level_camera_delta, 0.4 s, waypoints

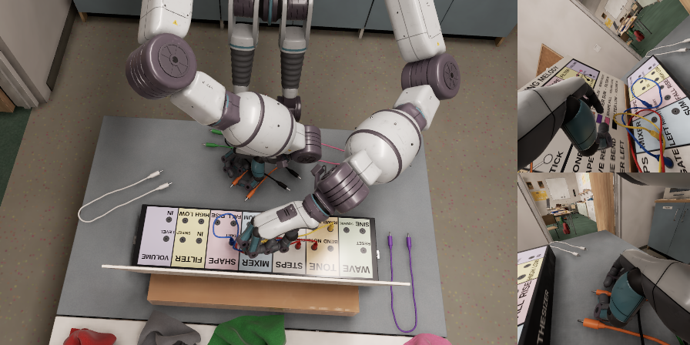R -37 1196 542, -42 79 -45, -74 -1 67, 8, tips 27 37 132, 26 78 135, 9 54 93. L 35 1014 275, -22 88 -42, 93 32 19, 12, tips 24 -36 134, 26 -81 136, 9 -54 93. Base. Camera 1194, 2 90 43, 100 -3 0

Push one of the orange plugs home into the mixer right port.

R498505499500500501494t497504501i501493501m500500500 L500499498500500500501t500500500m500501500 B500500500
